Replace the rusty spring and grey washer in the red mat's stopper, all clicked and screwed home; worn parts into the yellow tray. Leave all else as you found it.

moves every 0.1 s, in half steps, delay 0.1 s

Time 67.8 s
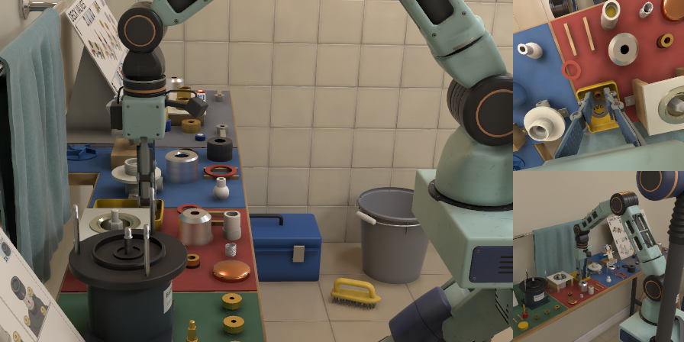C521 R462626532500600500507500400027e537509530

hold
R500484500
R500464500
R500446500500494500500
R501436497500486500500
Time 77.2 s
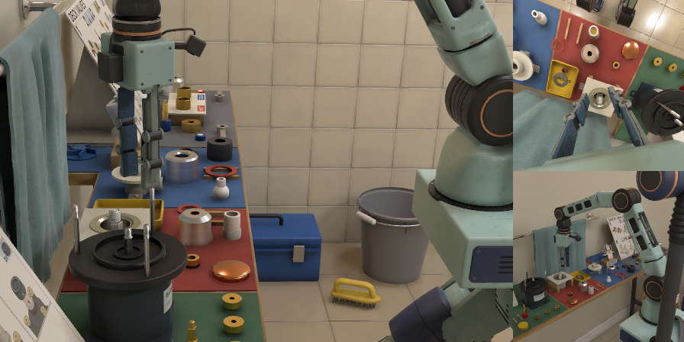C521 R468599506499600499555500416045e550501525

R591500547501546497500
R591504547499546498500
R585518547499546498500
R575536540501542497500
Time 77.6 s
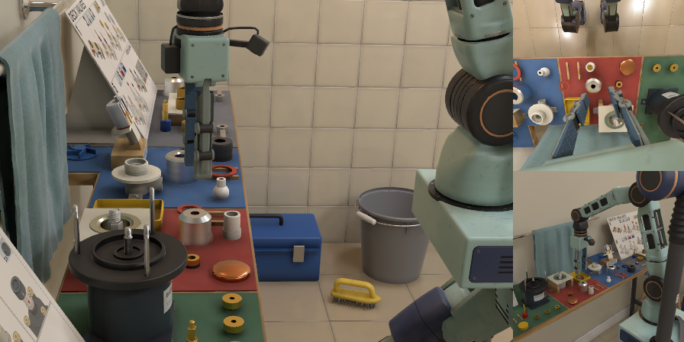C521 R487600516499600499523500403045e567494528

R553558528501530497500
R528568514501516497500
R509558507
R503538501
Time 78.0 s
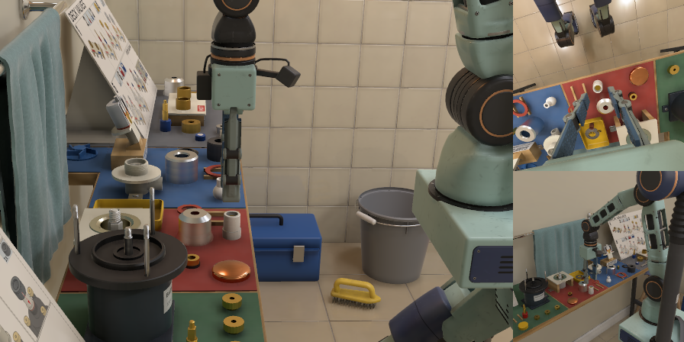C521 R495613520500600500508500400045e567494529

R500518500
hold
hold
hold
hold
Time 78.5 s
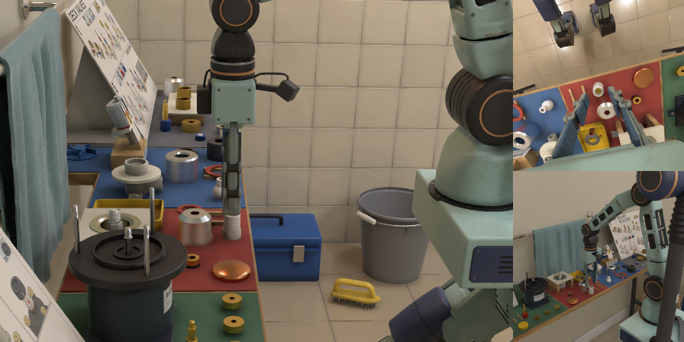C521 R495616520500600500508500400045e566494528

R503514501
R503526501
R503532501
R500526500
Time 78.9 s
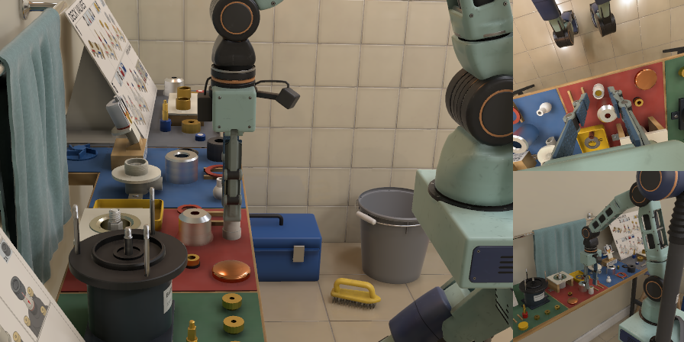C521 R495621520501600500508500400045e563495528

R500516500
hold
hold
R500498500500500500460
R500500500500500500460
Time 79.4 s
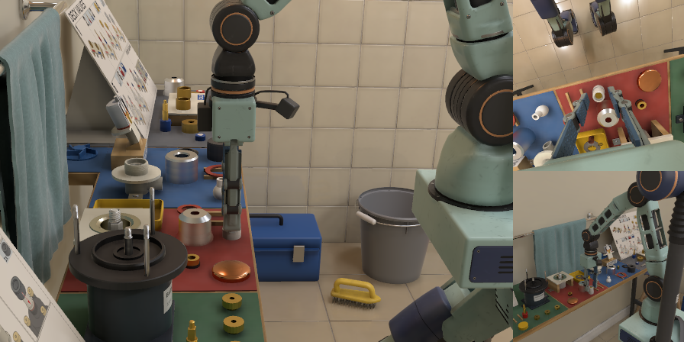C521 R495622520500600500508500400045e562496528

R500500500500500500460
R500500500500500500462
hold
R500500500
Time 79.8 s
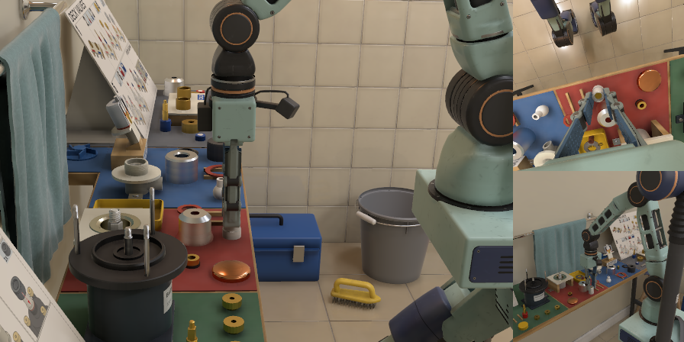C521 R495622520500600500508500400025e562496528

hold
hold
R500484500
R500464500
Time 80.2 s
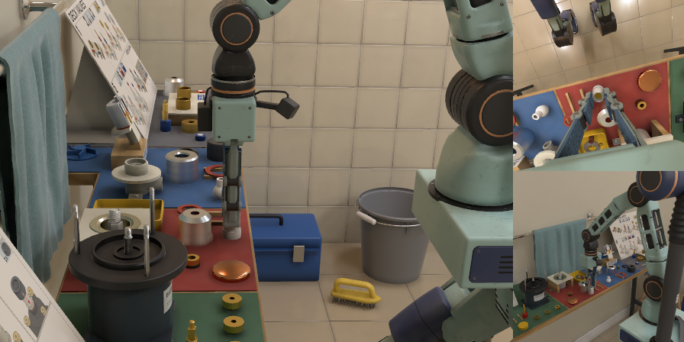C521 R495622520501600500508500400024e563495528

R500444500
R500432500
R494418496
R483410490
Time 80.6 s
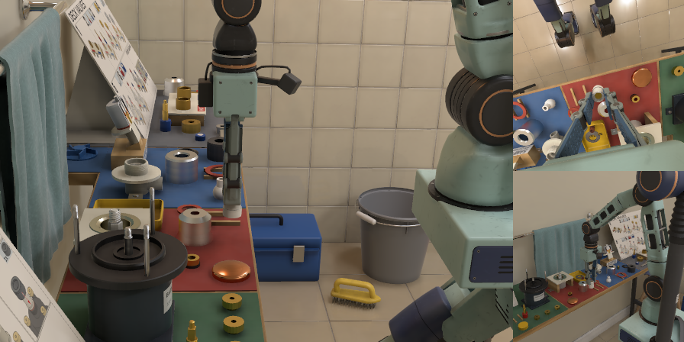C521 R495609520500600500508500400024e571493529

R461420479
R439444469
R420472459
R411490453
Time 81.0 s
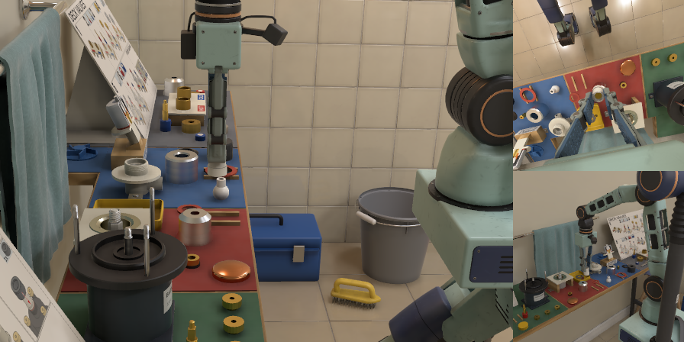C521 R483593514501600500508500400024e565495527

R408500450
R410502451
R414504455
R420510458
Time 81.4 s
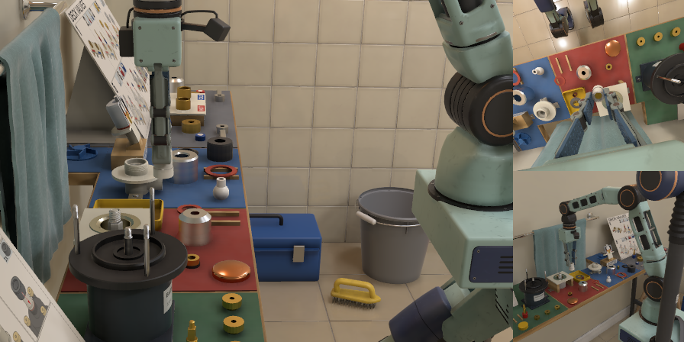C521 R463593504501600500508500400024e546503522

R441518468
R463524479
R481528491
R495528498
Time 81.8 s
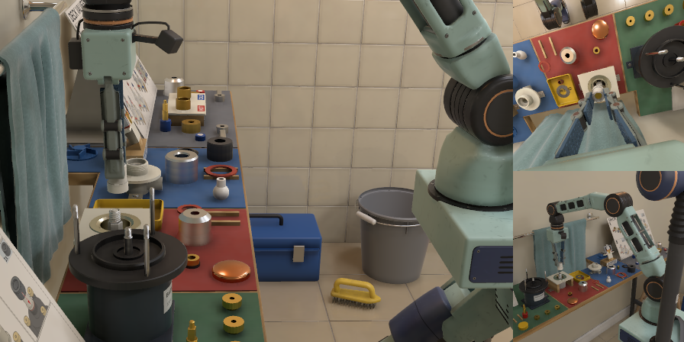C521 R455597499501600500508500400024e537510519

R501516502
R501504502
hold
hold
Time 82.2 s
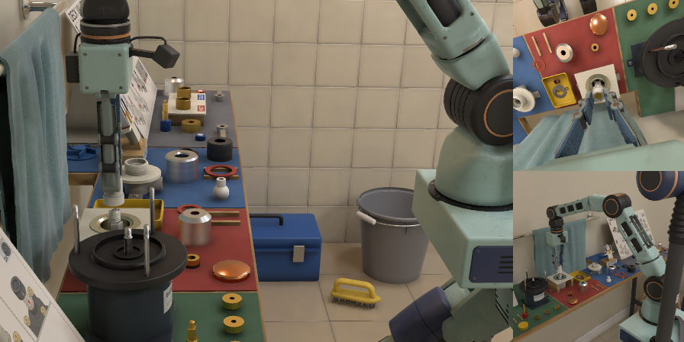C521 R454600499500600500508500400024e537510520

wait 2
R502512499
R502524499
R500528500
R500528500
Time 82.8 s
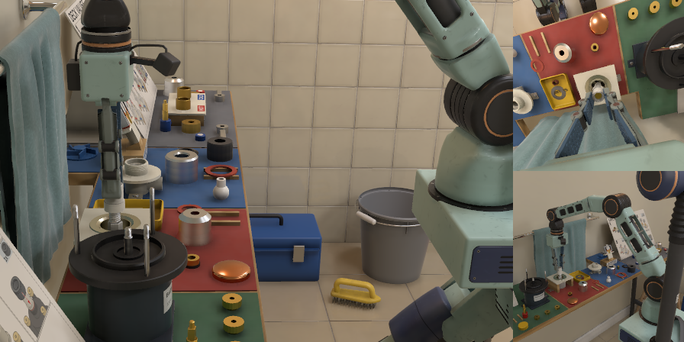C521 R455604499500600500508500400024e537510519

R500526500
R500522500
R500518500
R500518500500500500500
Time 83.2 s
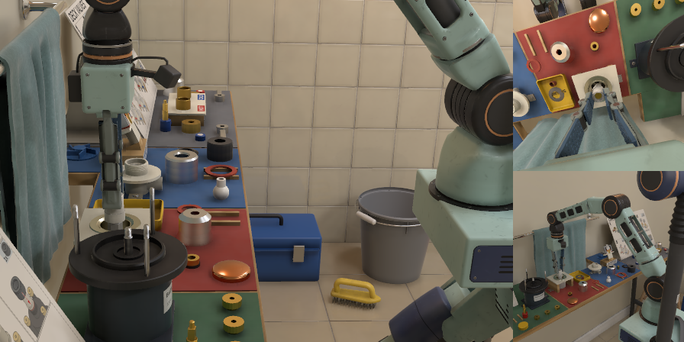C521 R455606499500600500508500400024e536511519

hold
hold
hold
R500510500
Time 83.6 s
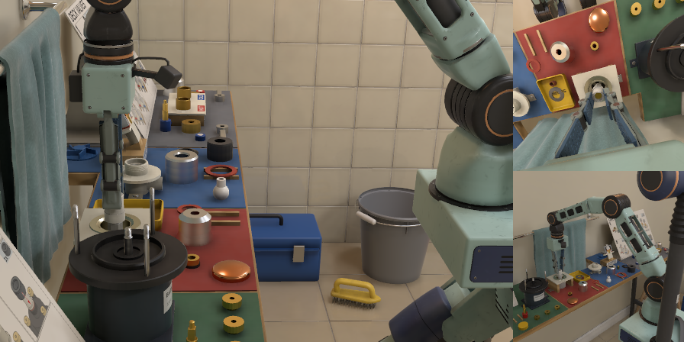C521 R455606499499600500508500400024e536511519

R500502500499500498510
R500502500499500498509
hold
R500500500
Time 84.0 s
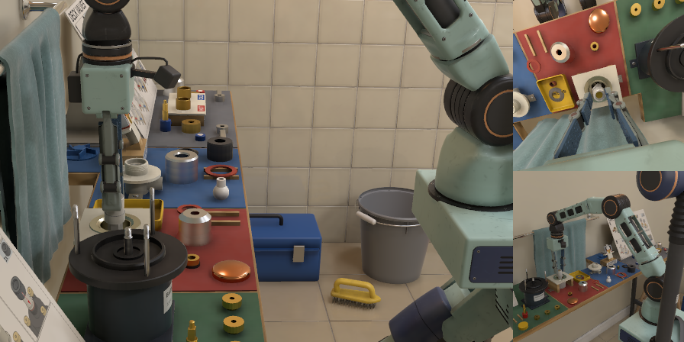C521 R455607499500600500508500400033e536511519

hold
hold
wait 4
R500504500
R500508500500500500467
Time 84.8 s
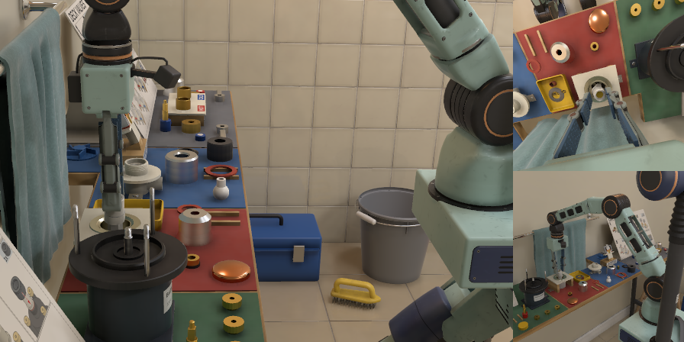C521 R455607499500600500508500400033e536511519

hold
hold
hold
hold
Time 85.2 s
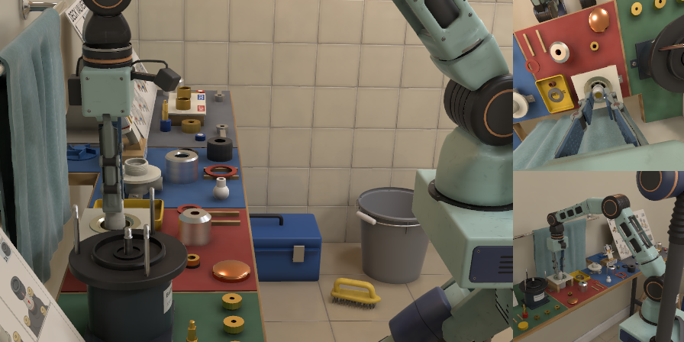C521 R455607499500600500508500400025e536511519

hold
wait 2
R502502499
R502506499
hold
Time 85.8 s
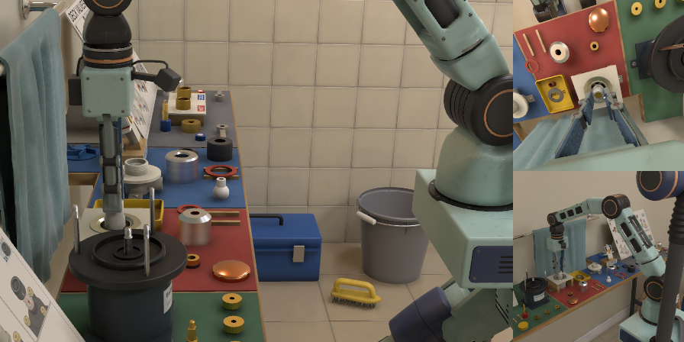C521 R455607499500600500508500400024e536511519

hold
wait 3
R500506500500512500500
R500506500500522500500
R500506500500516500500
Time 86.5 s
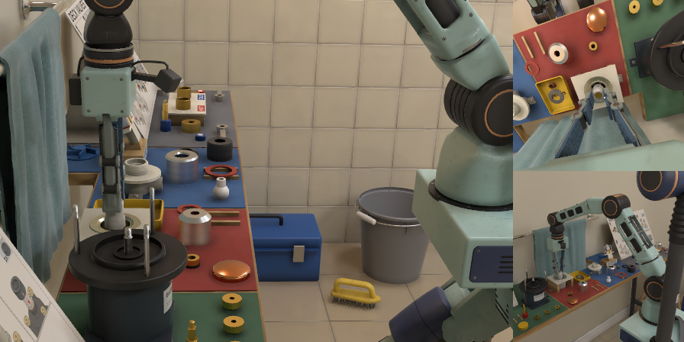C521 R455607499500600500501500400024e536511519

hold
hold
R500506500501482497500
R500506500499462498500
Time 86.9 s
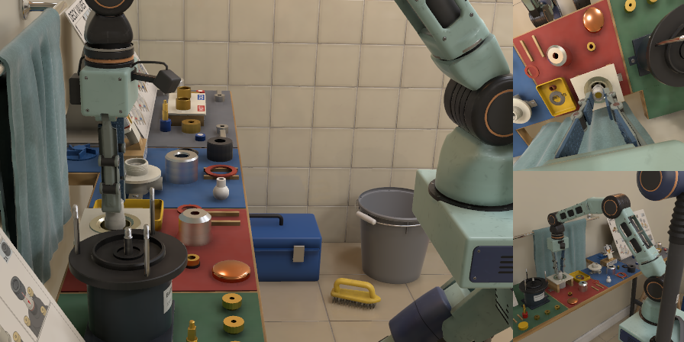C521 R455607499500600500509500400024e536511519

R500506500500470500500
hold
hold
R500506500500536500500
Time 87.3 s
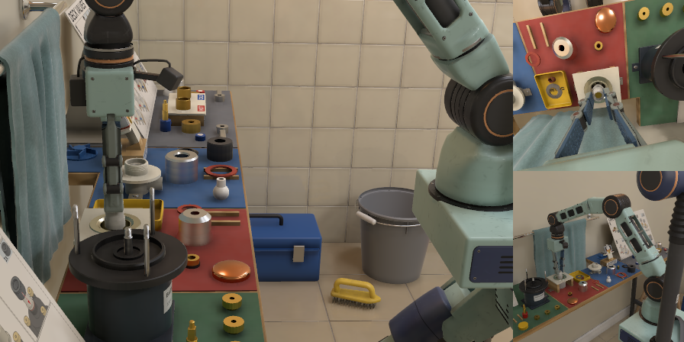C521 R455607499500600500514500401024e536511520

R500506500500566500500
R500506500502550499500
R500504500502522499500
hold
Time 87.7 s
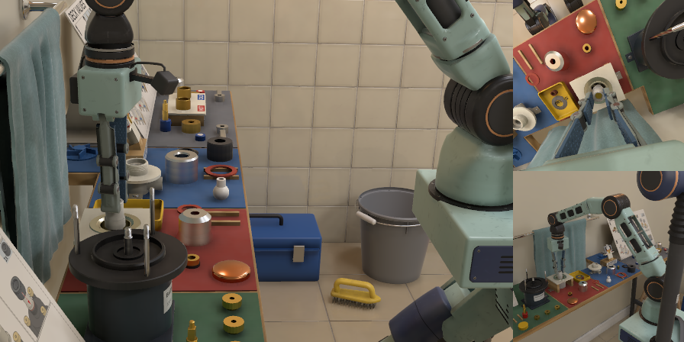C521 R455607499500600500487500401024e537511518

hold
R498504501500518500500
R498504501500530500500
R498504501502524499500
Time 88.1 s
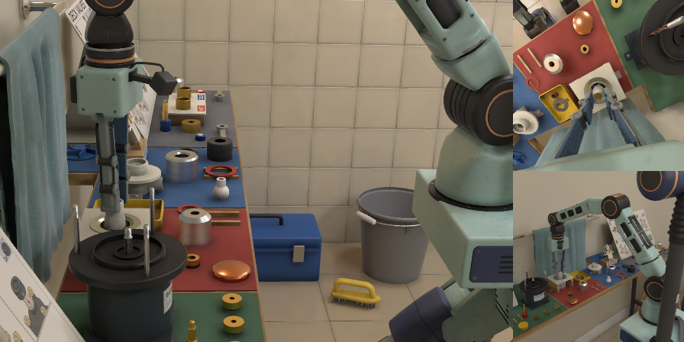C521 R455608499500600499478499402024e537510518

hold
hold
R496504502500516500500
R496504502500528500500
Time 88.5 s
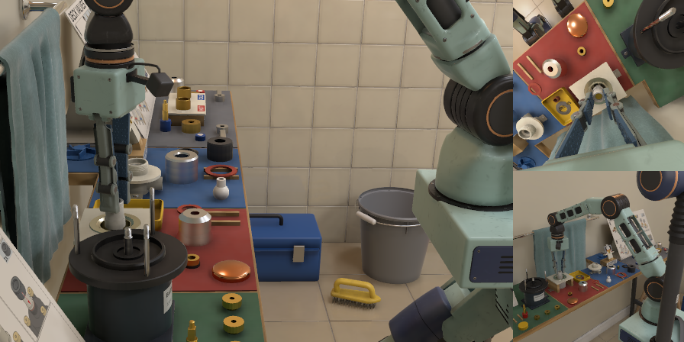C521 R455608499500600499471500404024e537511517

R496504502501522502500
hold
R498504501
hold
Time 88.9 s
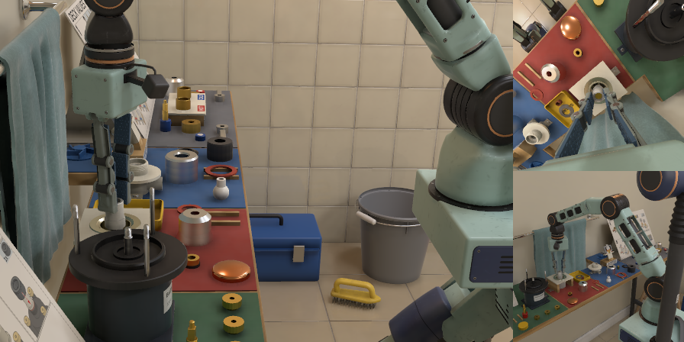C521 R455608499500600500464500407024e537511517

R498504501500508500500
R498504501500520500500
R498504501500530500500
R498504501500524500500
hold
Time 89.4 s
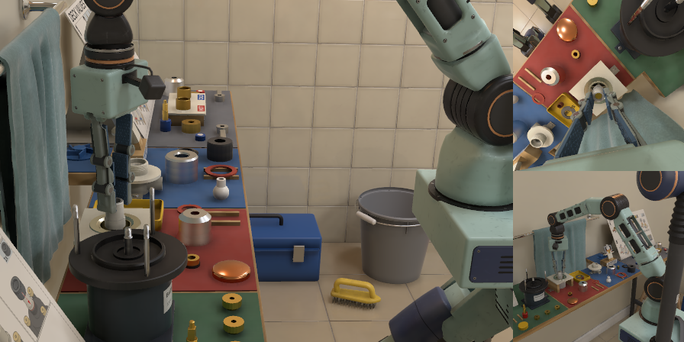C521 R455608499500600500454500411025e537511516

hold
R498504501500518500500
R498504501500530500500
R498504501500524500500
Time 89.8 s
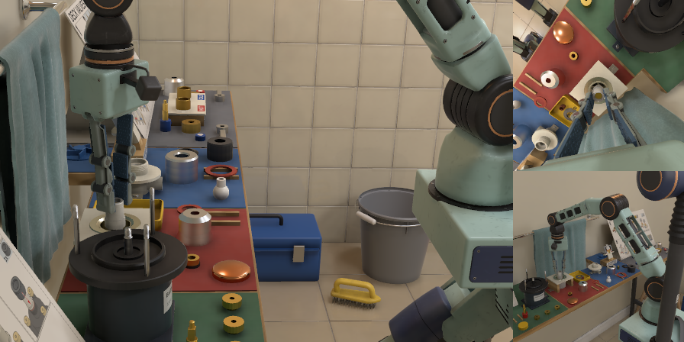C521 R455608499500600500447500415025e537511515

hold
hold
R500504500500518500500
R500502500500530500500
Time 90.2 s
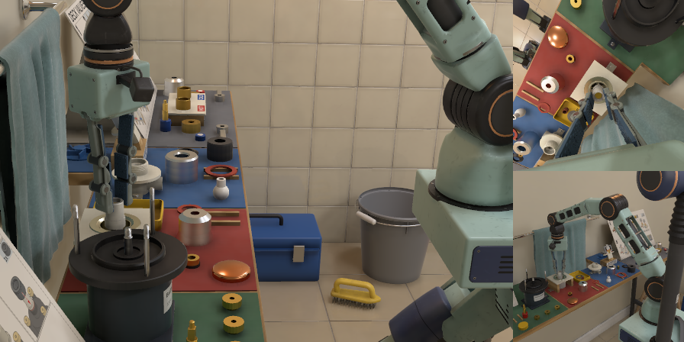C521 R455608499500600500441500419024e537511515

R500502500500522500500
hold
hold
R500502500500516500500
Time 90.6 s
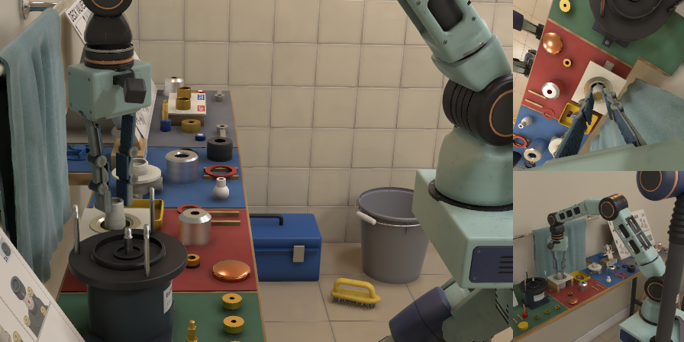C521 R455608499500600500432500427024e537511514

R500502500500528500500
R500502500500522500500
hold
hold
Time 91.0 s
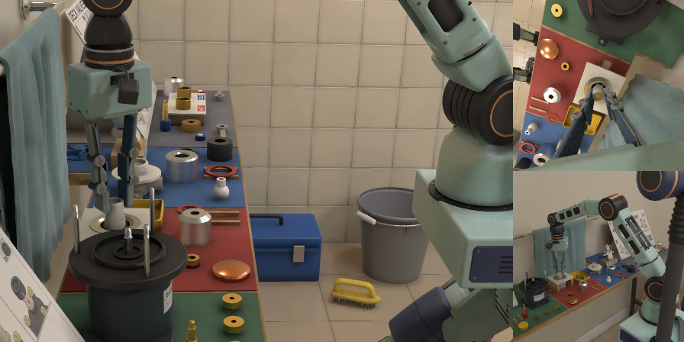C521 R455608499500600500424500435024e538511514

R500502500500518500500
R500502500500528500500
R500502500500522500500
R498502501500512500500
